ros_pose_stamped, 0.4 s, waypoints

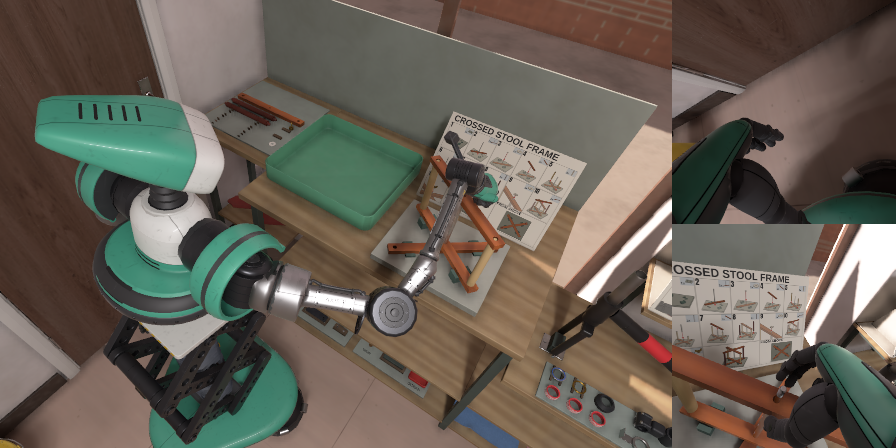R 614 -444 1107, 22 27 -94, 82 -58 3, 43, tips 15 17 125, 23 76 126, 7 75 126, -10 40 65, -22 40 58. L -5 334 321, 5 -47 -88, 40 -80 45, 96, tips 15 12 123, 21 -106 124, 4 -106 125, -13 -107 122, -28 -104 102. Base. Camera -214 -608 1829, 54 38 -75, 62 -78 6
right_pose: {position: {x: 0.6138, y: -0.4442, z: 1.1071}, orientation: {x: -0.873, y: -0.455, z: -0.161, w: 0.068}}
right_gripper: {position: 0.0431}
right_thumb: {thumb_x: 0.0153, thumb_y: 0.0175, thumb_z: 0.1245}
right_index: {index_x: 0.0234, index_y: 0.0757, index_z: 0.1258}
right_middle: {middle_x: 0.0068, middle_y: 0.0755, middle_z: 0.1258}
right_ring: {ring_x: -0.0097, ring_y: 0.0402, ring_z: 0.0651}
right_little: {little_x: -0.0218, little_y: 0.0396, little_z: 0.0578}
left_pose: {position: {x: -0.0049, y: 0.3337, z: 0.3210}, orientation: {x: 0.948, y: 0.205, z: -0.025, w: 0.241}}
left_gripper: {position: 0.0960}
left_thumb: {thumb_x: 0.0151, thumb_y: 0.0120, thumb_z: 0.1231}
left_index: {index_x: 0.0211, index_y: -0.1057, index_z: 0.1242}
left_middle: {middle_x: 0.0040, middle_y: -0.1062, middle_z: 0.1253}
left_ring: {ring_x: -0.0125, ring_y: -0.1069, ring_z: 0.1215}
left_little: {little_x: -0.0281, little_y: -0.1044, little_z: 0.1022}
base: {forward: 0.0000, left: 0.0000, turn_left: 0.000}

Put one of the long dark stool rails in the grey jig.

right_pose: {position: {x: 0.6150, y: -0.4313, z: 1.1615}, orientation: {x: -0.871, y: -0.458, z: -0.161, w: 0.068}}
right_gripper: {position: 0.0432}
right_thumb: {thumb_x: 0.0155, thumb_y: 0.0176, thumb_z: 0.1245}
right_index: {index_x: 0.0234, index_y: 0.0758, index_z: 0.1258}
right_middle: {middle_x: 0.0066, middle_y: 0.0761, middle_z: 0.1258}
right_ring: {ring_x: -0.0098, ring_y: 0.0408, ring_z: 0.0654}
right_little: {little_x: -0.0207, little_y: 0.0386, little_z: 0.0600}
left_pose: {position: {x: -0.0047, y: 0.3342, z: 0.3213}, orientation: {x: 0.948, y: 0.205, z: -0.025, w: 0.241}}
base: {forward: -0.0003, left: -0.0002, turn_left: -0.001}
